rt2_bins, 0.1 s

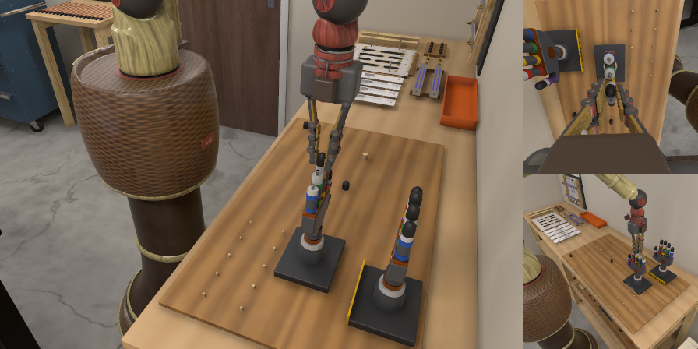R 595 -184 283, 0 -2 -100, -100 -7 1, 17. Base. Camera 783 -794 693, -37 72 -58, 89 46 0

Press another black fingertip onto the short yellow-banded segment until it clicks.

0 128 128 128 128 128 128 200 128 128 128
